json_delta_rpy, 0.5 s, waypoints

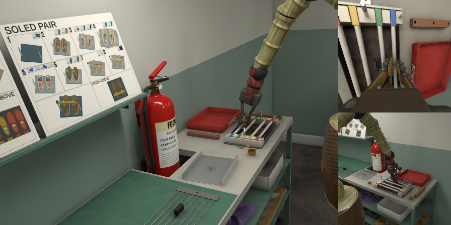R 521 -274 44, 28 -9 -95, 91 -30 30, 11. Base. Camera 462 1263 645, 25 -91 -32, -97 -23 -9

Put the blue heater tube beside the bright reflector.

{"arm": {"position": {"x": -0.2, "y": 4.2, "z": 49.9}, "grip": 0.05}, "base": {"forward": 0.2, "left": 0.2, "turn_left": 0.0}}
